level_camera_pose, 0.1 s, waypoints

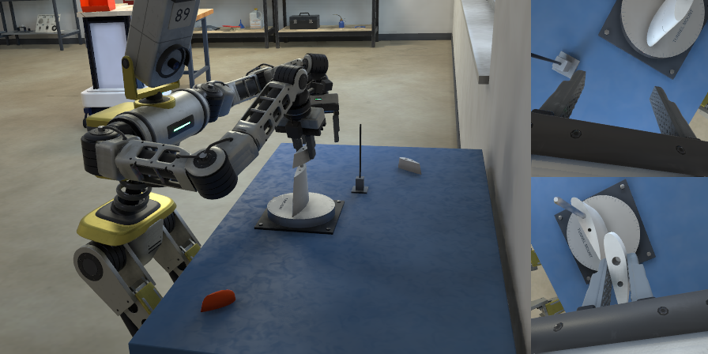R 73 484 1421, 16 93 33, 90 0 -43, 20. L 125 525 1655, 2 91 -42, -100 0 -4, 80. Base. Camera 681, -2 36 93, 100 5 0
R518621605516593533590500457020 L531631664502591458400500496080 B500500500

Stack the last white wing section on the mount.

R517612615510593535596500470000 L543635672507590458401500483080
